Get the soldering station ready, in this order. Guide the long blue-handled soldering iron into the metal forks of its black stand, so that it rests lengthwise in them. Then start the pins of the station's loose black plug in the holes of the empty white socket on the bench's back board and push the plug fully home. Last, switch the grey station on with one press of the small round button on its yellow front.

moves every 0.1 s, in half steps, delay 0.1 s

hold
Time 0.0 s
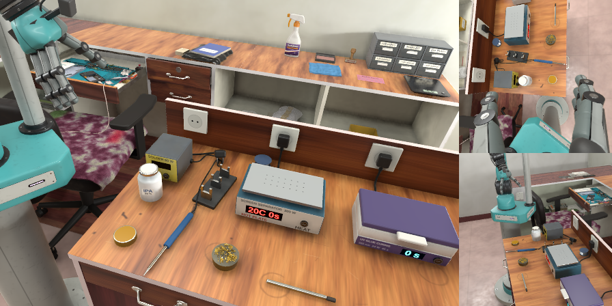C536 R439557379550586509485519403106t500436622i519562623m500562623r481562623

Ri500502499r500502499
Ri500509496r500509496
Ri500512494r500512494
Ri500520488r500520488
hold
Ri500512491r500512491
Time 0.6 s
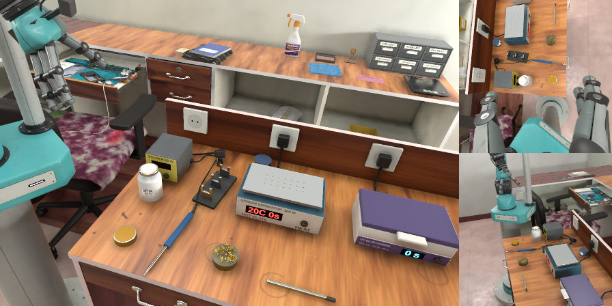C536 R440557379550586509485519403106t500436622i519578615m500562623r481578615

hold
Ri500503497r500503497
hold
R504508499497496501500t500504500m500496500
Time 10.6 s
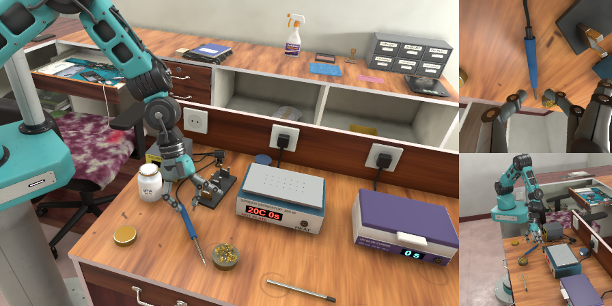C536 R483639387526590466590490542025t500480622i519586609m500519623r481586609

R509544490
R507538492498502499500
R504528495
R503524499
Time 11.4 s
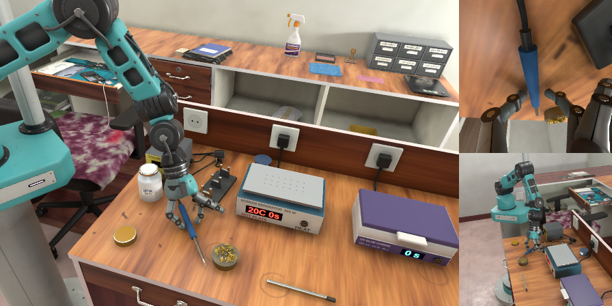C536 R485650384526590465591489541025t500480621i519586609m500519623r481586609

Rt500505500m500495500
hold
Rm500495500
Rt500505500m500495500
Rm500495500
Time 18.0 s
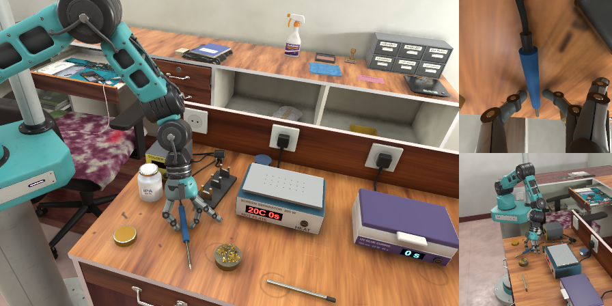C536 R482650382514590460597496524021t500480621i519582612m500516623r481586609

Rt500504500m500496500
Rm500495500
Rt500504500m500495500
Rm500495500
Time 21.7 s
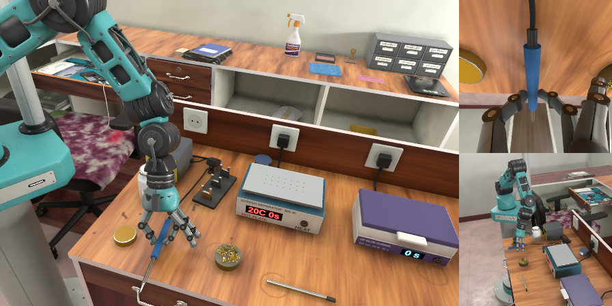C536 R471643362503591458600495496012t500482621i519579615m500509623r481574617

R493500487500504500500
hold
hold
hold
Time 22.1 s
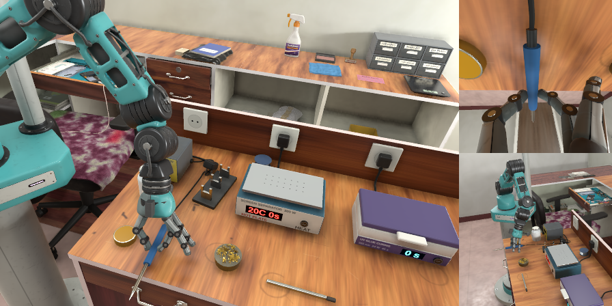C536 R470643360502591458600495493012t500482621i519576617m500509623r481574617

R505494512499492502500
R511488524501484504500
R517480539502474507500
R522476551503466509500
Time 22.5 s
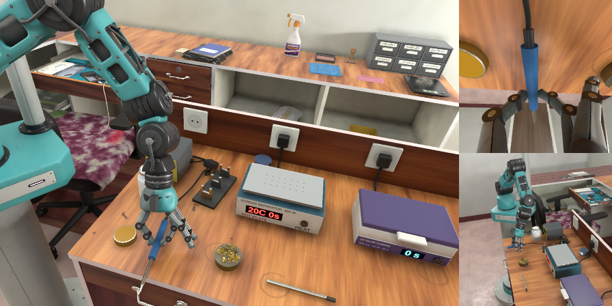C536 R472641365504591459600498505012t500482621i519575617m500509623r481574617

R527472561503458509500
R531468564503452509500
R531470562503452509500
R529472561501452509500
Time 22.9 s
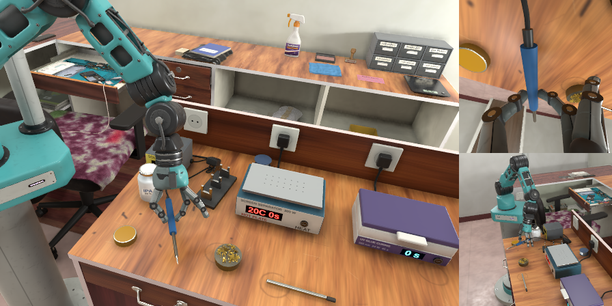C536 R479634379511592463592504539012t500482621i519575617m500509623r481574617

R528476559502452507500
R530476558503452505500
R530480553501452503500
R526482550501452503500
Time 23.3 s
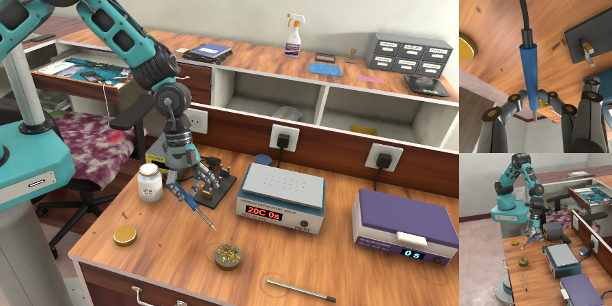C536 R485629391520593470571507570012t500482621i519575617m500509623r481574617

R526482550502450501500
R526484546502450501500
R522488543502452501500
R520490538502454501500
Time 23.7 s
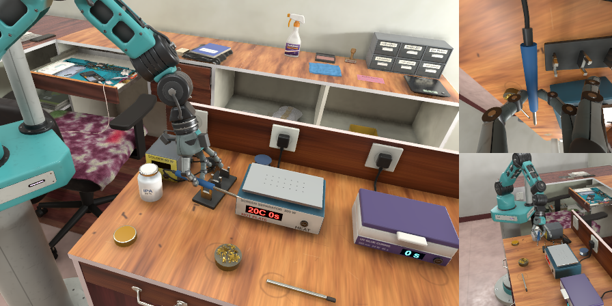C536 R491626402529594480540507591012t500482621i519575617m500508623r481574617

R519492535502454501500
R516494530502454501500
R515496526502456501500
R514498523502456501500t500503499m500495498
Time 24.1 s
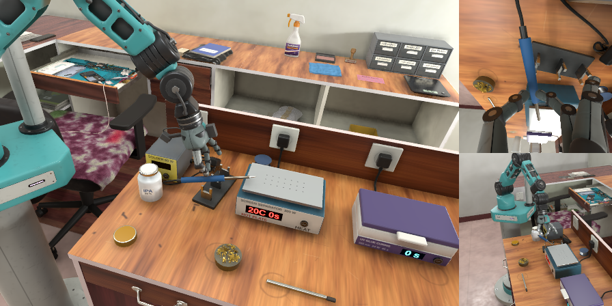C536 R494624409533594492506507600005t500484621i519575617m500504621r481574617

R511500520502456501500t500503499i500503498m500495498r500499501
R509502519502456501500t500500501i500511491m500501502r500513491
R511502520502456501500t500502502m500501503
R509502518502456501500
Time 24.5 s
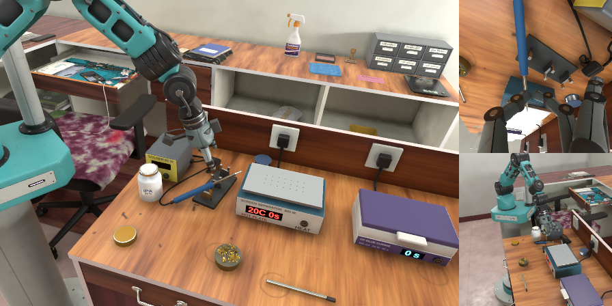C536 R497624414534594504473506596003t500486621i519581613m500503622r481582612

R508504515501456498500t500503501
R507504513501462498500t500505500m500499500
Rt500506500
R501500503500496500500t500506500
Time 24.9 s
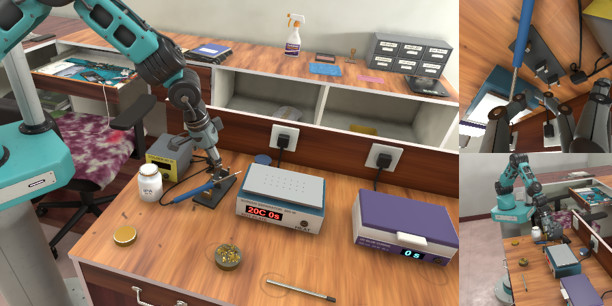C536 R498625417532594513449506586000t500490622i519583611m500503623r481586609

Rt500506500
R500500500t500503499m500496498
R500500500t500504498i500502498m500493497r500498501
R497502497500502500500t500501498m500496497r500499501
R490506491501508503500t500495499i500503497m500505499
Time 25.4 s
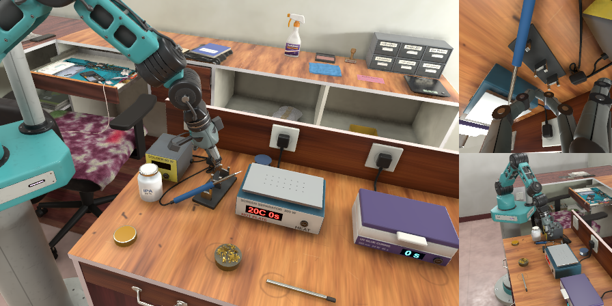C536 R498625417532594513449506586000t500492622i519583611m500504623r481585610

R481508481501516503500t500488500i500502498m500515500r500501499
R473512473503522503500t500487500m500517500r500501499
R468516469503526505500t500489500
R463520464502528507500i500502498r500502498
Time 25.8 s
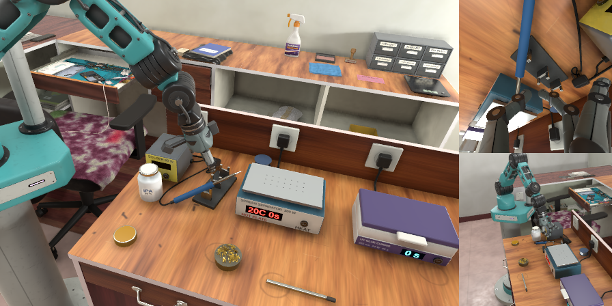C536 R493627412531594510461503592018t500483622i519582612m500516623r481585610

R466522469503526505500
R474524475503520505500i500502498
R484526485501512503500i500502498
R492526491500506500500i500502498
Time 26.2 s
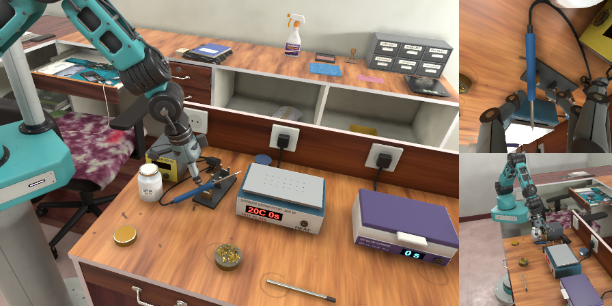C536 R487632406529595507477500597028t500478622i519581613m500521623r481584610

R494528498
R496528499
R498526499i500504497
R500524500
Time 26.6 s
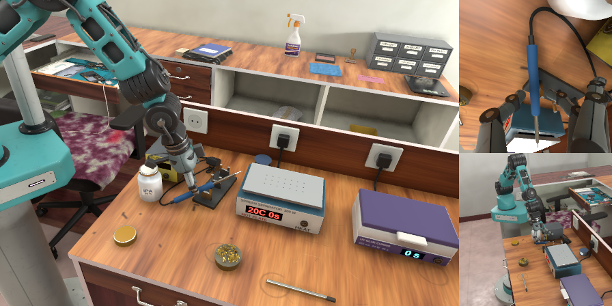C536 R486639405529595506479500598028t500478622i519580614m500521623r481584610

R499518502
Ri500503497
Ri500503497
Ri500503497
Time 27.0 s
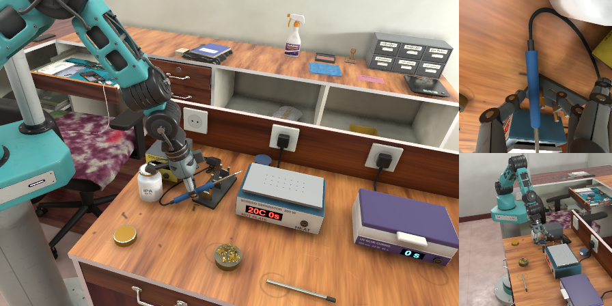C536 R486642405529595506479500598028t500478622i519583611m500521623r481584610

Rr500502498
Rt500504500m500497500
Rt500505500m500496500
Rm500496500
Rt500505500m500496500
Rt500505500m500496500
Rt500505500m500496500
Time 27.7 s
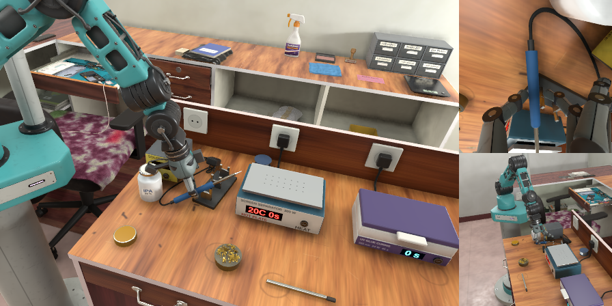C536 R486642405529595506479500598019t500483622i519583611m500517623r481584610

Rt500499500m500496500
Rm500496500
Rm500496500
Rt500501500m500499500
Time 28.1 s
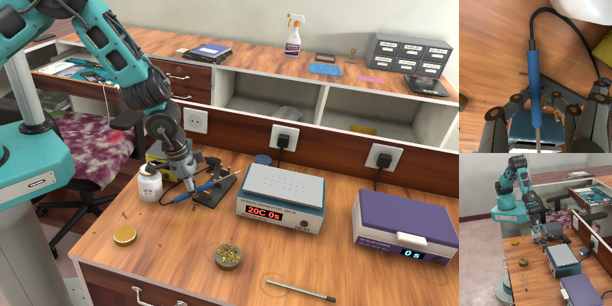C536 R486642405529595506479500598015t500483622i519583611m500513623r481584610

Rt500506499i500502498m500495498r500501499
Rt500510497i500499500m500490495r500499501
Rt500511496i500497503m500486493r500496503
Ri500495504m500486494r500494504
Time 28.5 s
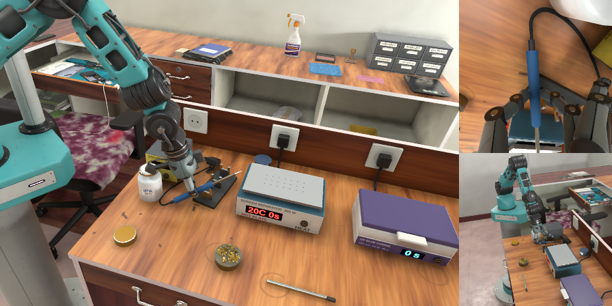C536 R486642405529595506479500598011t500485622i519581613m500511622r481583611

Rt500510496i500496503m500486494r500494505
Ri500496503r500494504
Rr500494504
Ri500497502
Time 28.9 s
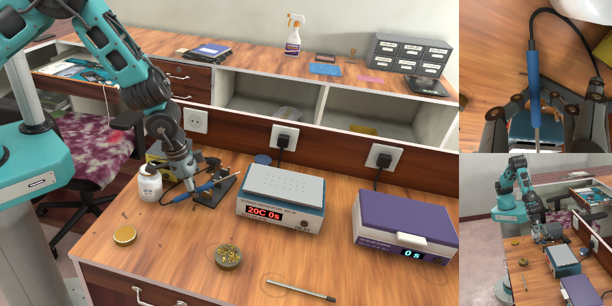C536 R486642405529595506479500598011t500485621i519577616m500511622r481575617

Rr500495503
R500502500
R501504498r500496502
R503504499
R502502501i500499501r500497501
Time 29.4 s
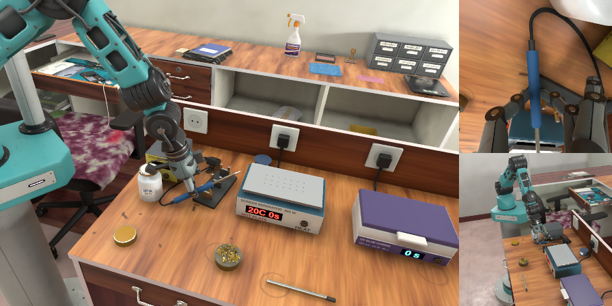C536 R486642405529595506479500598011t500486621i519574618m500511622r481570620

hold
Rr500497501
Ri500500499
hold
R503496499501500504500
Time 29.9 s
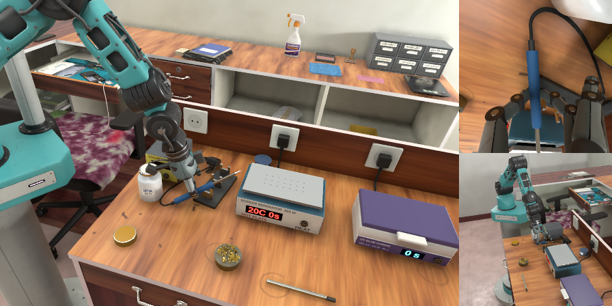C536 R486642405529595506479500598011t500486621i519573619m500511622r481566621

R504486499500496508500
R509476499496492511500
R511472499496488513500
R512478502495484515500
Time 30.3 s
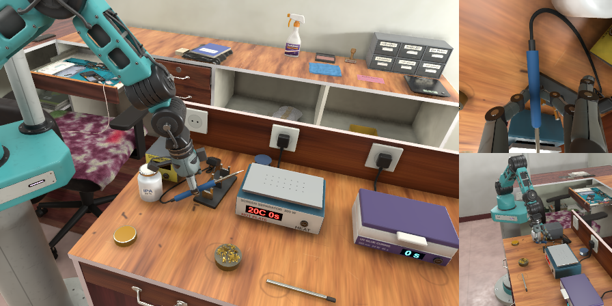C536 R487638405523597506475500597011t500486621i519570620m500511622r481566621

R513486504496478513500
R515492507495474511500
R515492505494474513500
R515494507494474513500
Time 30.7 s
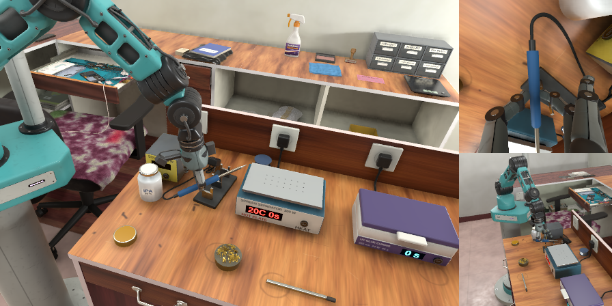C536 R490635406512599505459501591011t500486621i519570620m500511622r481566621

R514496509495472511500
R514496510493472510500
R512498510493474510500
R511498512493474510500
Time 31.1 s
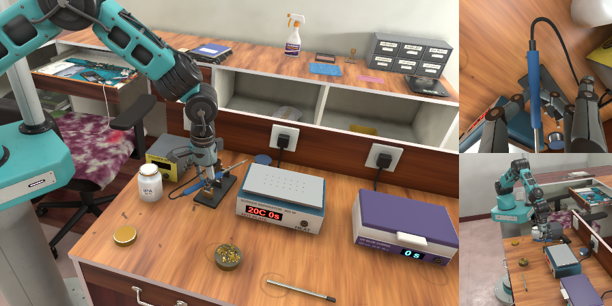C536 R493634408502600501440501580011t500486621i519570620m500511622r481566621

R510500514493472510500
R510502514491472508500
R509502511491474508500
R507502513491474508500
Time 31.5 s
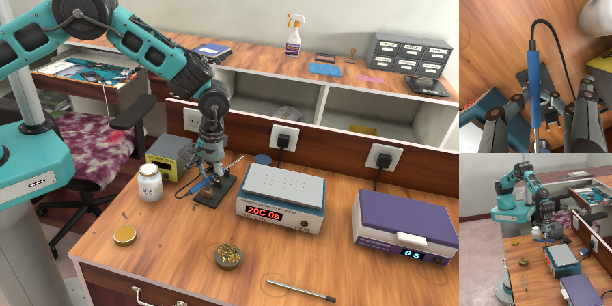C536 R495635410496600494425500566011t500486621i519570620m500511622r481566621

R507502513492472506500
R507502513490474505500
R505500512490476505500
R503502509492482504500
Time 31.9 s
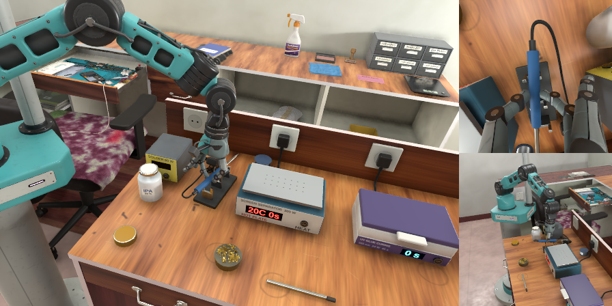C536 R496635413493599486413500550011t500486621i519570620m500511622r481566621

R503500505495488503500
R501500503497494501500
hold
hold
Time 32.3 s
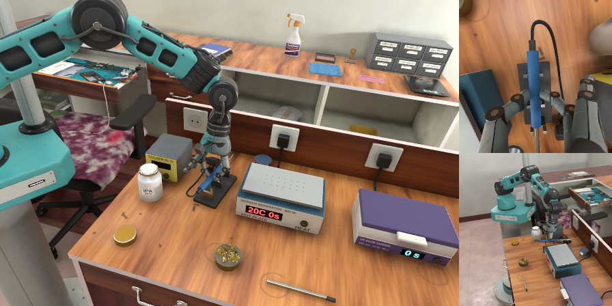C536 R497635414492598483409500542011t500486621i519570620m500511622r481566621

R501500498500498500500
R499508496499496502500
R498514493497494501500
R500520494497494501500
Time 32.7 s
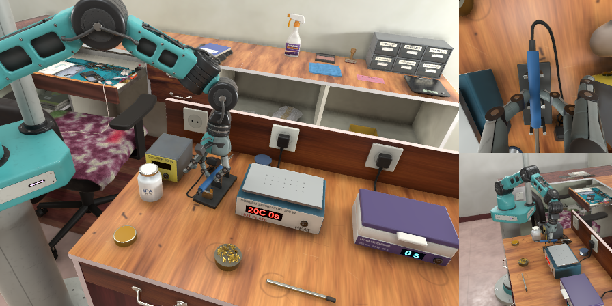C536 R496636414492598482409500541011t500486621i519570620m500511622r481566621

R501520498
R500520500
R500518500t500508497i500503498m500490496
R498512499t500503499i500501499m500497499
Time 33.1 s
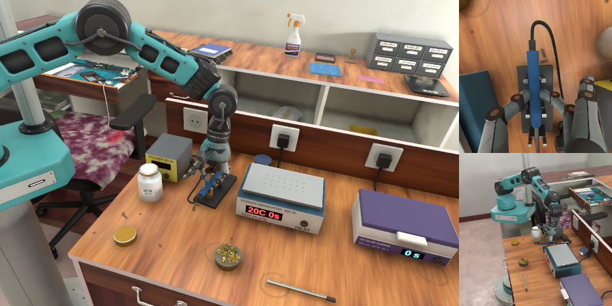C536 R496641413492598481408500539011t500486621i519570620m500511622r481566621

Rt500499500i500501500m500501500
hold
Rt500499500i500502499
Rt500499500m500501500
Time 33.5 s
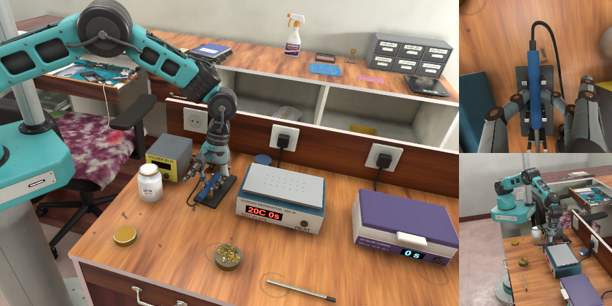C536 R496642413492598481408500539014t500484621i519570621m500513623r481566621

Rt500496500i500503498m500504500r500504498
Rt500495500m500506500
Ri500503498m500504500r500504498
Rt500498500i500508494m500503500r500509495
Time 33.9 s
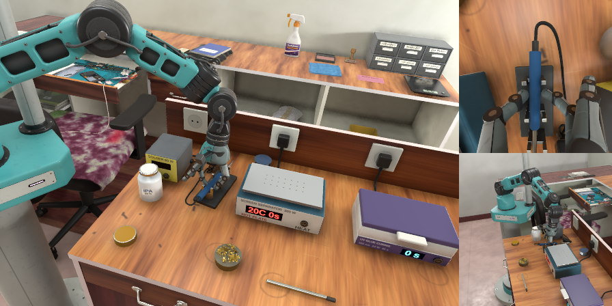C536 R496642413492598481408500539021t500481622i519571620m500517623r481569620

Ri500507495r500513492
Ri500511492r500513491
hold
Ri500508494r500506495
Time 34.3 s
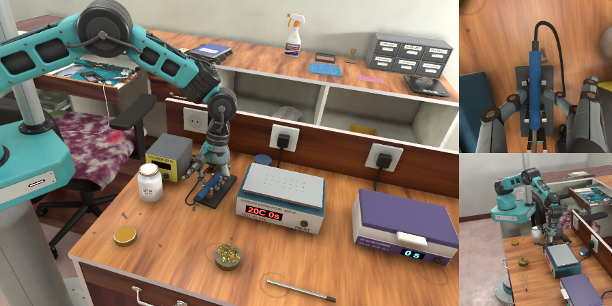C536 R496642413492598481408500539024t500480622i519576617m500519623r481581613

Rr500504497
R502498501t500498500i500503497m500503500
R502484501i500503497
R504468501500504500500
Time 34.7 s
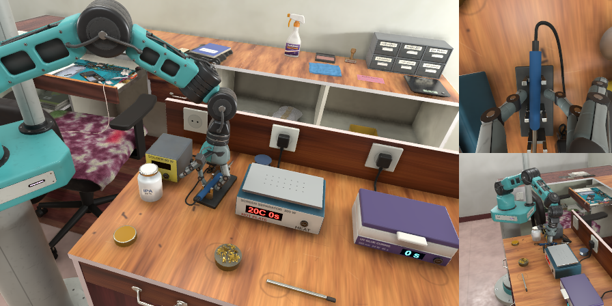C536 R496641413492598481408500539026t500479622i519581613m500520623r481586609

R507454504499514496500t500495500m500504500
R510446509499524491500t500492500m500507500
R511446518500540485500t500489500m500510500
R511456526503554482500t500490500m500510500
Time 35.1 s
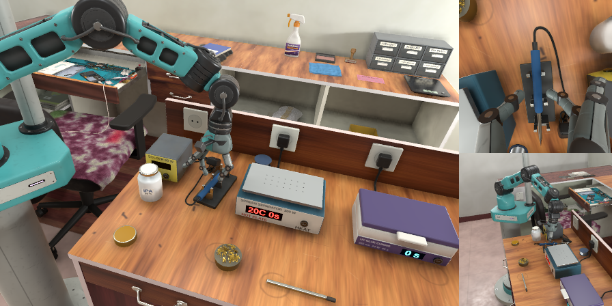C536 R498631415494598482414504551036t500474622i519580614m500525623r481586609

R507472525505560483500
R503486524509562486500
R501496523510564486500
R502500521512564487500
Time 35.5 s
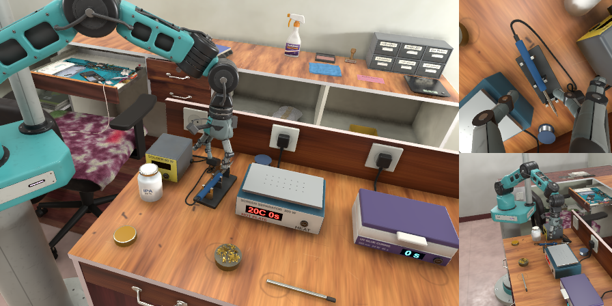C536 R500625420499599489447509584052t500467622i519580614m500533623r481586609

R502500521514562488500
R500500521514562490500
R499500523514562490500
R499502523514564490500
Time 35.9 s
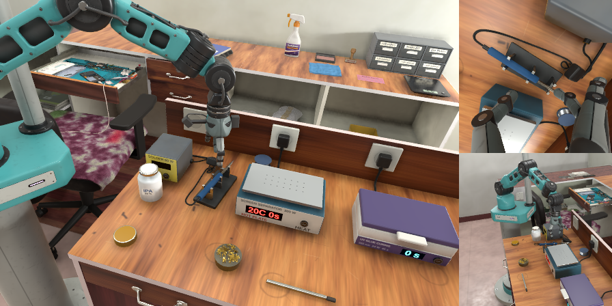C536 R500625425505600498493503600052t500466622i519580614m500533623r481586609

R499502523512562489500
R499500523512564487500
R499500523514564488500
R497502522514562490500
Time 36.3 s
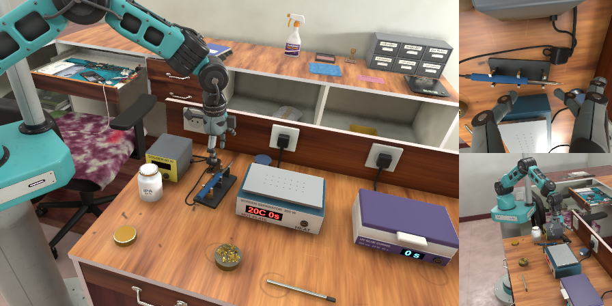C536 R500625431514599503540491591052t500466622i519580614m500533623r481586609

R497504522513562491500
R497506522517564493500
R497510522519562493500
R497512522521562494500
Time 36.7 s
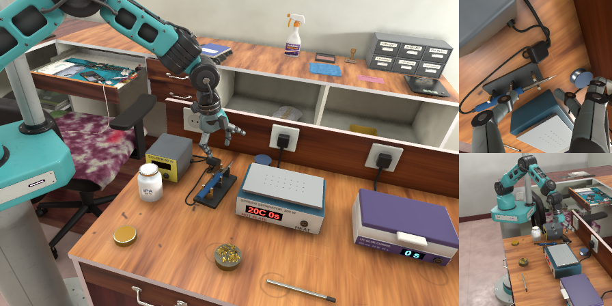C536 R499627436523597507576478561052t500466622i519580614m500533623r481586609

R495514522522560496500
R495516522524560497500
R495520524526558498500
R493522523528558498500
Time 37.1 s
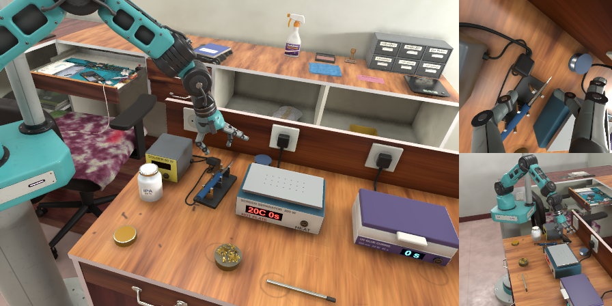C536 R499630441530595511594469516052t500466622i519580614m500533623r481586609

R492520519525554499500
R495516517523546499500
R496512511517534499500
R498508508511522499500
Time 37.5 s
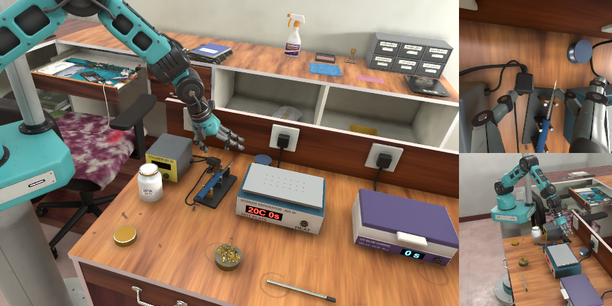C536 R497634445535592517592469474052t500466622i519580614m500533623r481586609

R499506504504510499500
hold
R500500500
hold
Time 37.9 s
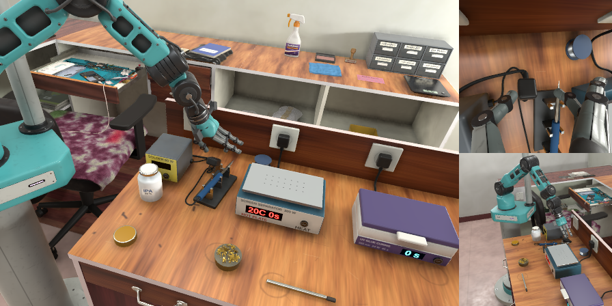C536 R497635446537591517590470467052t500466622i519580614m500533623r481586609

R500500500502500501500
R501506498503498505500
R499512497504494508500
R499518497505492510500
R499524496507490513500
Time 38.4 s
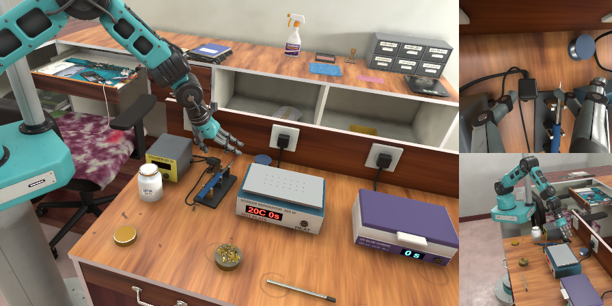C536 R497637446533592520592474469052t500466622i519580614m500533623r481586609

R501528496507492511500
R499528497504496508500
R497526501
R500522500
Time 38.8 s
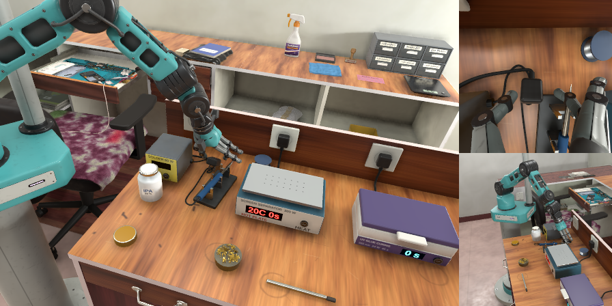C536 R497643445525594525594482473052t500466622i519580614m500533623r481586609

R502512501
hold
hold
Rt500502500i500506495m500498500
